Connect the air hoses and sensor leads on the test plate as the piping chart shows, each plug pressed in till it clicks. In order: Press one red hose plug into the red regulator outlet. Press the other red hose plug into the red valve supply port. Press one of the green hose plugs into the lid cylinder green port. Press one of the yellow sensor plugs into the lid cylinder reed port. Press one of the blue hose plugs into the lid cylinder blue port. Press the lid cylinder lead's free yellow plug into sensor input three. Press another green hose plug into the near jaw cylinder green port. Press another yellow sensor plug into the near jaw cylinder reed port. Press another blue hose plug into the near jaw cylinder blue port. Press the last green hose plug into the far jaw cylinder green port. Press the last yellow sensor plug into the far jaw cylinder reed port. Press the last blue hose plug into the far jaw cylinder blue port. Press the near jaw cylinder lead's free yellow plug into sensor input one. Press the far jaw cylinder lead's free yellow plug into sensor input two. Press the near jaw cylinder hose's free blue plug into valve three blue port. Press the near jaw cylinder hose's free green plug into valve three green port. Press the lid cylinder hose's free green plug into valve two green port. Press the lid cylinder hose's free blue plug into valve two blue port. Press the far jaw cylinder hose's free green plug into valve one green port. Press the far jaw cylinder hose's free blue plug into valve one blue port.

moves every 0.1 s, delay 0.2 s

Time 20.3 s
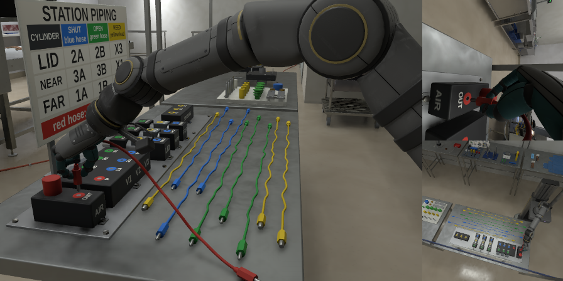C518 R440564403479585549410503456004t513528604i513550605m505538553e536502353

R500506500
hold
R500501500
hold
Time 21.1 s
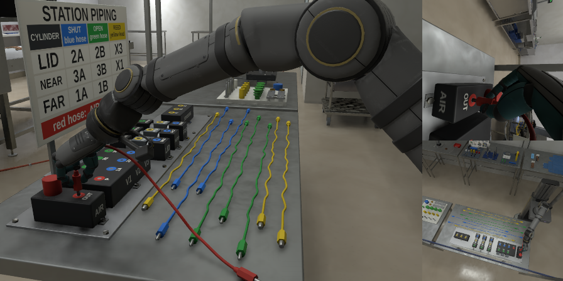C518 R439567403479585549410503456004t512528604i513550605m505538553e535503354

R503512502t503517493i503485494
R502515503t503520492i503481493
R502515504t504522490i504478490
R503514504t505524489i504475488
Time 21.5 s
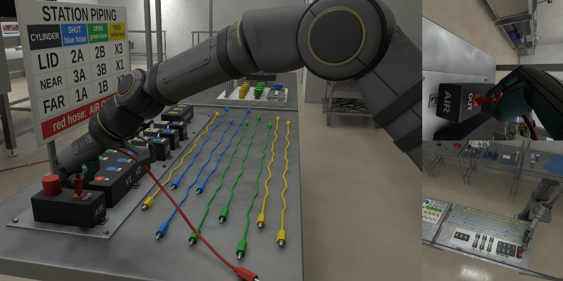C518 R440569403478585549410502456003t511529604i513550605m505538553e536503354

R502509505t505525488i506471485
R502507504t505525488i506469484
R502508504i506470484
hold
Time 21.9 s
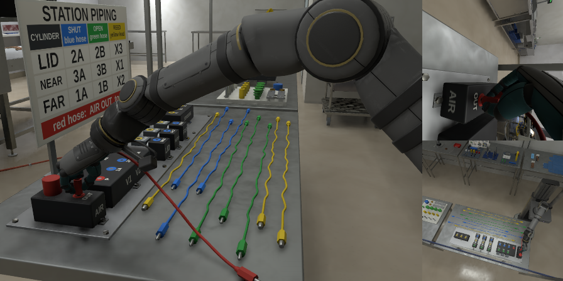C518 R440571403478585549410502456000t511532603i513552605m505538553e536504356

hold
R502508503t506526486i507469483
Ri507468483
Ri507468482
R502509503
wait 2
R502509502
hold
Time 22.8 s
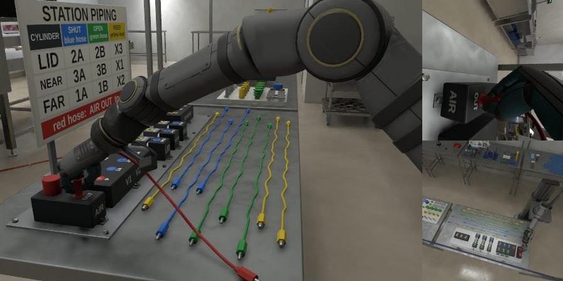C518 R440571403478584549410502456000t511533603i513552605m505538553e536504356

R502510502
hold
Rt506527486
hold
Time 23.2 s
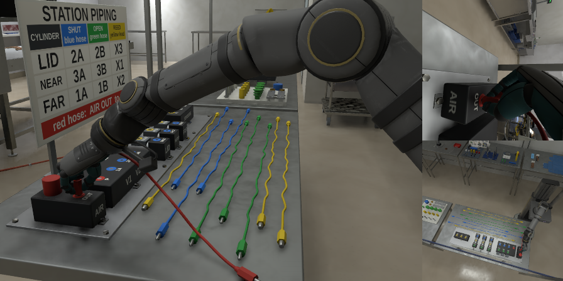C518 R440571403478584549410502456000t511533603i513552605m505538553e536504356

hold
R501509503
R502507503
R502508503
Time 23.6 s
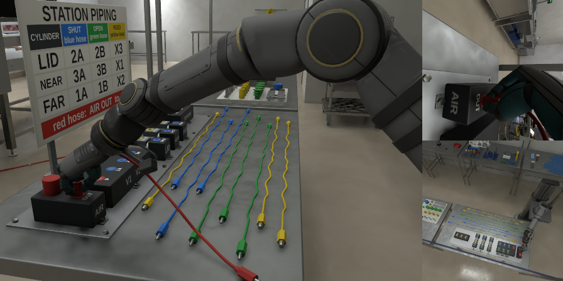C518 R440572403478585549410502456000t511532603i513552605m505538553e536504356

R502509503
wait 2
R501504502
R500499501
R500499500
R500499500
